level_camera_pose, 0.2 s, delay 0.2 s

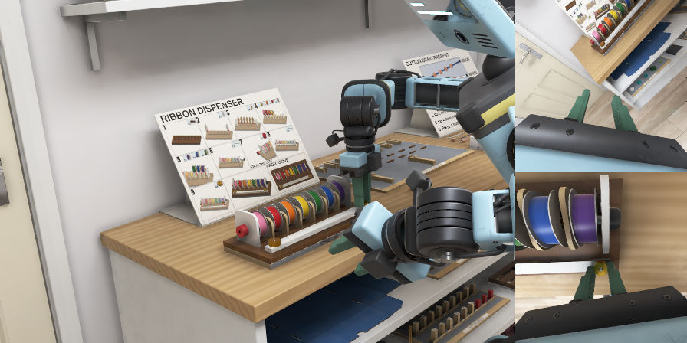R 204 470 1328, 1 100 -1, 61 0 80, 23. L 104 376 816, -46 50 74, 71 71 -4, 40. Base. Camera 523, -2 28 96, 100 8 0
R551618582501600499561500580023 L526594454454550574571571496040 B500500500

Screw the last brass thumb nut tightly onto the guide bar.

R550618582500600500600500501012
